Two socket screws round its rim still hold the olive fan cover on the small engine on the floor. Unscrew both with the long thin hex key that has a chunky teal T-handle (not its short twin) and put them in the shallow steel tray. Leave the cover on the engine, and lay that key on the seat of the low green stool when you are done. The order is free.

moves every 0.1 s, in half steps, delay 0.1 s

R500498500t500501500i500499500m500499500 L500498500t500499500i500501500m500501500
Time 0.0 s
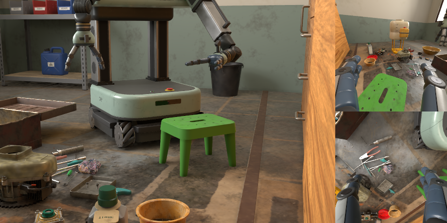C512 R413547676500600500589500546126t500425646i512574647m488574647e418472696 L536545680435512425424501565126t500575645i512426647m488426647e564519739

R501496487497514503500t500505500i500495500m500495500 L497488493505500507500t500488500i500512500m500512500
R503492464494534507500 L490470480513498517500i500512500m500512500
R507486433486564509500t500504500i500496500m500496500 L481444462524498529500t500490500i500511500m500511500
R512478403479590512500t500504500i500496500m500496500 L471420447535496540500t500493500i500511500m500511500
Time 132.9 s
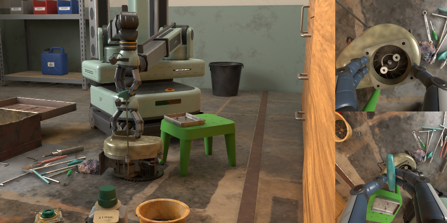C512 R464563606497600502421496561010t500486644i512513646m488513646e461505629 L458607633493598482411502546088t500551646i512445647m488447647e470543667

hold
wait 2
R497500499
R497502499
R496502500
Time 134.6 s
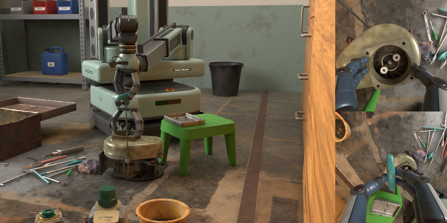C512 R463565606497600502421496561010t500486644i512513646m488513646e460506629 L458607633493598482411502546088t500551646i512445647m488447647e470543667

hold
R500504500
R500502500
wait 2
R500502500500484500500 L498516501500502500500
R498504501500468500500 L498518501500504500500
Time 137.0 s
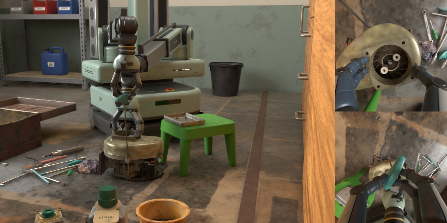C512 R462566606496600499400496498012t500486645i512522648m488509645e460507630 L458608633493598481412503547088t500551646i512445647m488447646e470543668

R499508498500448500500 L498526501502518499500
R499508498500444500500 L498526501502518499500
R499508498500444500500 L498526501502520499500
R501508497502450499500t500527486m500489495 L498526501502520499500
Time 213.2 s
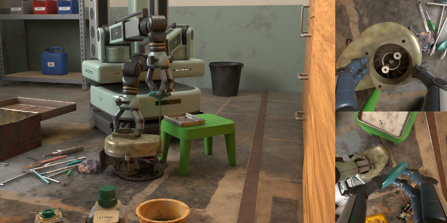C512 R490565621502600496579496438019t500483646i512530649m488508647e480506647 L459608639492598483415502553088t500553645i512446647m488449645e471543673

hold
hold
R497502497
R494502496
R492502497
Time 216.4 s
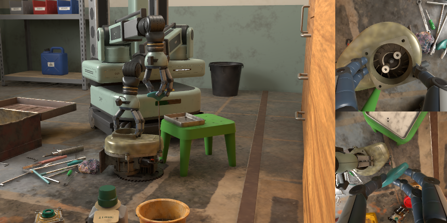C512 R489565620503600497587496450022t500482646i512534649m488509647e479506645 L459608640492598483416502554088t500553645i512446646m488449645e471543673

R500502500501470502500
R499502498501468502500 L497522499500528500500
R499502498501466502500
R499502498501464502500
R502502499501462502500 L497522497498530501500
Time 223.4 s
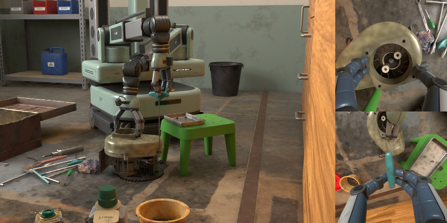C512 R493565618501600503536497593009t500486645i512513644m488513649e484506639 L459608639492598483417503556088t500553645i512446646m488449645e471543673

R502500506500428500500i500475488m500477489
R501500504500448500500
R501500502500470500500
hold
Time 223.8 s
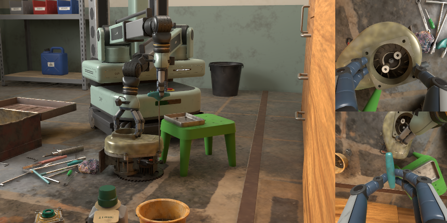C512 R493565619500600503497497600009t500486645i512513644m488513649e484506640 L459608639492598483417503556088t500553645i512446646m488449645e471543673

hold
hold
hold
R500498500
R500492500i500476489m500476488
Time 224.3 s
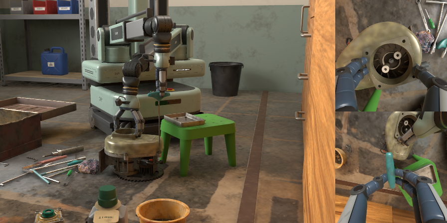C512 R493565619499600503494497600009t500486645i512513644m488513649e485506640 L459608639492598483417503556088t500553645i512446646m488449645e471543673

R500486500
R499482498500502500500
R498486494500514500500
R496488489500534500500
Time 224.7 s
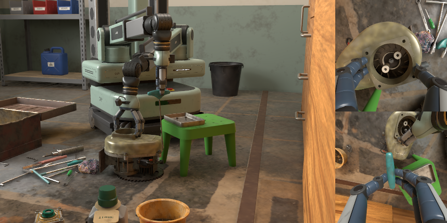C512 R493563619499600503494497600009t500486645i512513645m488513648e484505640 L459608639492598483417503556088t500553645i512446646m488449645e471543673

R490492480500572500500
R485492472500606500500
R480492465500628500500
R475492462499638498500
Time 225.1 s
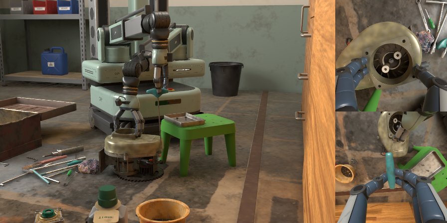C512 R492561616501600503535497594009t500486645i512513645m488513648e483503638 L459608639492598483417503556088t500553645i512446646m488449645e471543673

R473492463499642498500
R469492465500644500500m500476487
R467494470500644500500
R466494472500644500500
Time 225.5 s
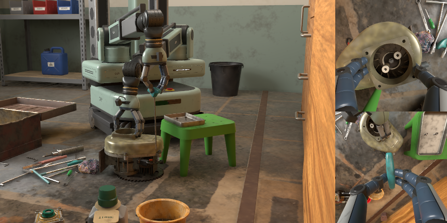C512 R487560609503600501595497530009t500486645i512513645m488513648e477502632 L459608639492598483417503556088t500553645i512446646m488449645e471543673

R464496479500644500500
R463496482500644500500
R463498488500644500500i500477489m500475487
R463498493500644500500
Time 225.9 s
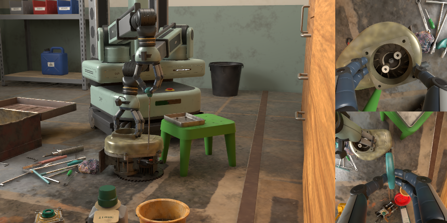C512 R481559606503600499592497461009t500486645i512513645m488513648e473501631 L459608639492598483417503556088t500553645i512446646m488449645e471543673

R461498498500644500500
R460498501500644500500
R463500504500642500500
R466502507500642500500
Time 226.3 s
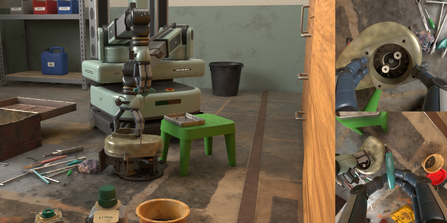C512 R475559606501600497534497406009t500486645i512513645m488513648e469501632 L459608639492598483417503556088t500553645i512446646m488449645e471543673

R469502510500644500500
R473504513500644500500
R475504514500644500500
R477506513500644500500i500478490
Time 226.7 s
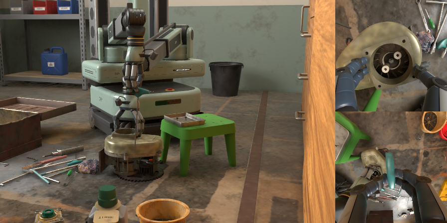C512 R469559608498600497447496415009t500486645i512513645m488513648e465502634 L459608639492598483417503556088t500553645i512446646m488449645e471543673

R477506513500644500500
R477506513500644500500
R480506514500644500500
R482508513500644500500
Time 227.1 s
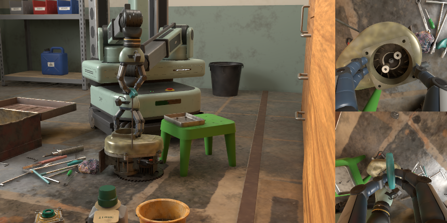C512 R466560610497600499404497471009t500486645i512513645m488513648e463502635 L459608639492598483417503556088t500553645i512446646m488449645e471543673

R483508511500644500500
R484508508500638500500t500525487m500474486
R488506507500612500500
R491504505500582500500
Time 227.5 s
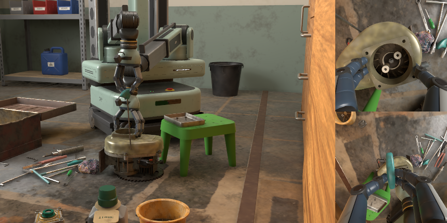C512 R463562612497600501412497548009t500486645i512513645m488513648e460503635 L459608639492598483417503556088t500553645i512446646m488449645e471543673

R494502502500548500500
hold
hold
hold
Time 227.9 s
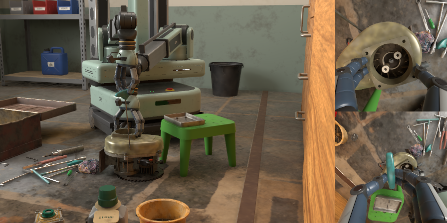C512 R462562612498600502429497571009t500486645i512513645m488513648e459504636 L459608639492598483417503556088t500553645i512446646m488449645e471543673

Ri500479491m500474485
hold
hold
R502500499501498502500
R502500499500498504500
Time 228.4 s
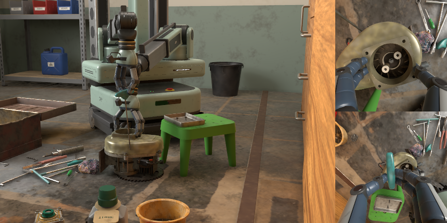C512 R462562612498600502429497571009t500486645i512513645m488513648e459504636 L459608639492598483417503556088t500553645i512446646m488449645e471543673

R502500499496498506500
R503500501493498509500
R503502501493498509500
R503504501495498508500
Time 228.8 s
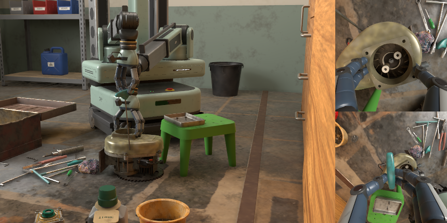C512 R462562612494600499429496570009t500486645i512513645m488513647e461504637 L459608639492598483417503556088t500553645i512446646m488449645e471543673

R502508499
hold
hold
hold
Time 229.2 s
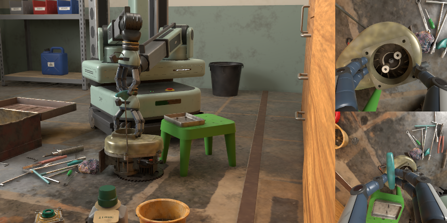C512 R462563612491600497428495569009t500486645i512513645m488513647e463505638 L459608639492598483417503556088t500553645i512446646m488449645e471543673

hold
R500502500498500501500
hold
R501502502499500503500
R501502502499498503500
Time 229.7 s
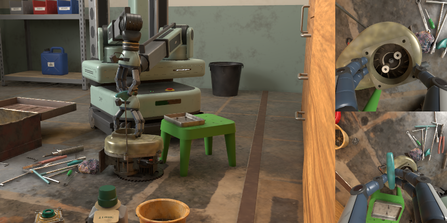C512 R462563612491599496428496570009t500486645i512513645m488513647e463505639 L459608639492598483417503556088t500553645i512446646m488449645e471543673

R501502502497498503500i500479492m500473485
hold
hold
R500500500498500501500
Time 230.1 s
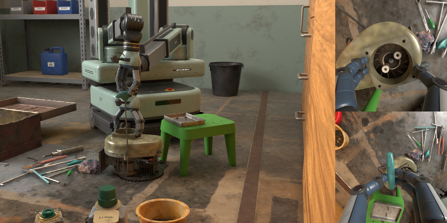C512 R462564613489599495428496569009t500486645i512513646m488513647e463505640 L459608639492598483417503556088t500553645i512446646m488449645e471543673

hold
hold
hold
R497500499
R495502498
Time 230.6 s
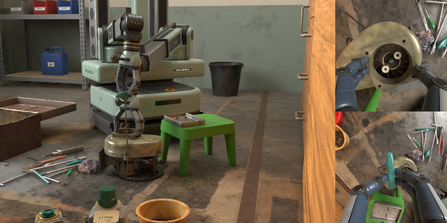C512 R462564613489599494428496569009t500486645i512513646m488512647e463505640 L459608639492598483417503555088t500553645i512446646m488449645e471543673

R492502497
R492502495
R494500496
hold
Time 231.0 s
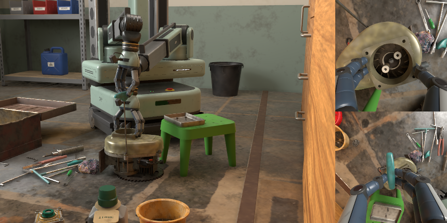C512 R461564612489599494428496569009t500486645i512513646m488512647e463506640 L459608639492598483417503555088t500553645i512446646m488449645e471543673

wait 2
R498500501
hold
R498500501
hold
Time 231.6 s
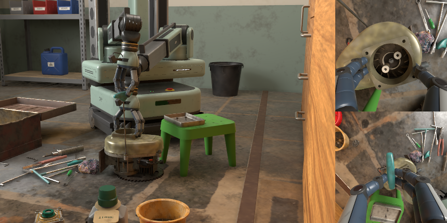C512 R461564612489599494428496569009t500486645i512513646m488512647e462506640 L459608639492598483417503555088t500553645i512446646m488449645e471543673

hold
Ri500480491m500472484
R500502500
hold
R501504502
hold
R500504500
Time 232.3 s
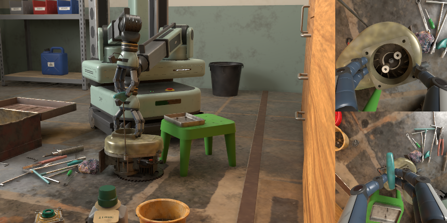C512 R461564612489599494428496569009t500486645i512513646m488512647e462506640 L459608639492598483417503555088t500553645i512446646m488449645e471543673

hold
hold
R500500500
R500498500
hold
R503498501
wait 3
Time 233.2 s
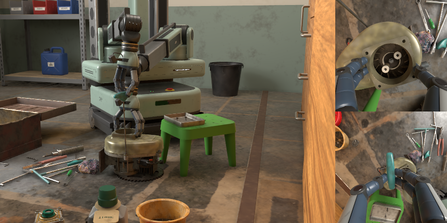C512 R461564613489599494428496569009t500486645i512513646m488512647e462506640 L459608639492598483417503555088t500553645i512446646m488449645e471543673

R501500497
hold
hold
hold
hold
R499500498
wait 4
R500502500
R500504500
R500506500
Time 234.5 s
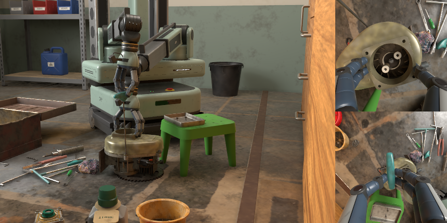C512 R461564612489599494428496569009t500486645i512513646m488512647e462506640 L459608639492598483417503555088t500553645i512446646m488449645e471543673

hold
Ri500481492m500472483
hold
hold
R502502499
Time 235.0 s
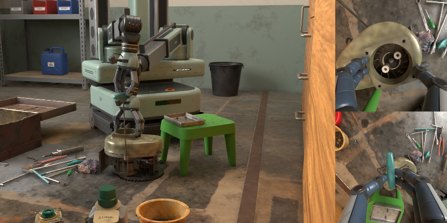C512 R461565612489599494428496569009t500486645i512513646m488512647e462506640 L459608639492598483417503555088t500553645i512446646m488449645e471543673

R502504499
hold
R500502500
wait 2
R503502501499496503500
R507502502500492504500
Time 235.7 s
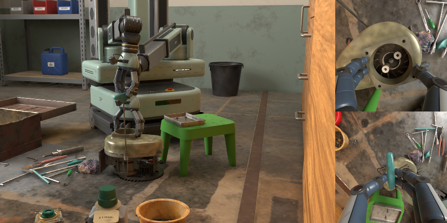C512 R461565612489599494428496569009t500486645i512513646m488512647e462507640 L459608639492598483417503555088t500553645i512446646m488449645e471543673

R510502503500482506500
R510502503500472504500
R505502502500464504500
R501502502499460503500
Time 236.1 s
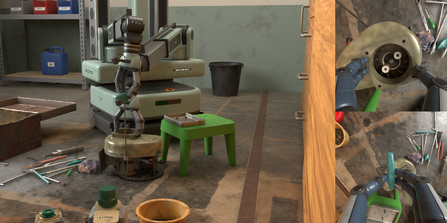C512 R462565613487599492421494561009t500486645i512513646m488511647e464507642 L459608639492598483417503555088t500553645i512446646m488449645e471543673

R497502503500460500500
R496502501500462500500i500479491
R496500501500464500500
R498500501500470500500i500477490m500476486
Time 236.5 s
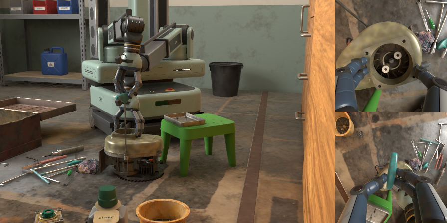C512 R462565613488599489410494543010t500485645i512515646m488509645e463507644 L459608639492598483417503555088t500553645i512446646m488449645e471543673

R498502501500478500500
hold
hold
Ri500475489m500478487
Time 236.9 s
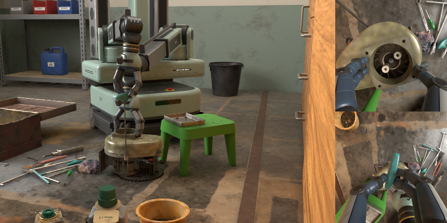C512 R461565613490599488406494534010t500485645i512516647m488508645e462507645 L459608639492598483417503555088t500553645i512446646m488449645e471543673

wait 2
R500500500504486500500 L496522500498502501500
R498500501506474500500t500527486m500479488 L496522500498504501500
R497500499508466499500 L496522500498506501500
R497500499508462499500 L496522500500508500500
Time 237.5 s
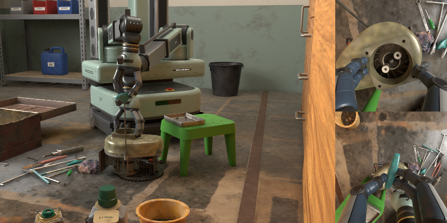C512 R461565613491599489404494527011t500485646i512517647m488508645e461507644 L459608639492598483417503555088t500553645i512446646m488449645e471543673

R497500499508460499500 L497522499500510500500
R496502500508460499500i500471488m500481490
R496502500510460498500i500472488m500482490 L497522499500512500500
R497502499510460498500 L496522500498514501500
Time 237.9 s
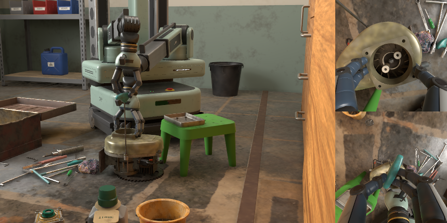C512 R461565613493599491401494509012t500483646i512520648m488507644e460507643 L459608639492598483417502556088t500553645i512446646m488449645e471543673

R497502499509458501500t500529485i500471488m500484491 L496522500498516501500
R497502499509458501500 L496522500498516501500
R497502499509456501500 L497522499500518500500
R497502499509458501500i500467487m500485492
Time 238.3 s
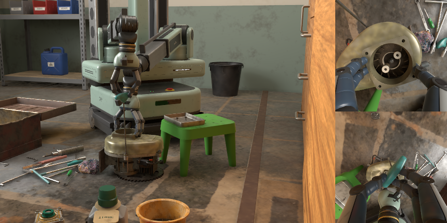C512 R460565613494600494400494493015t500483646i512523648m488507644e459506641 L459608639491598483418503557088t500553645i512446646m488449645e471543673

R500502500507466502500 L497522499500518500500
hold
R502502499i500464486m500486493
hold
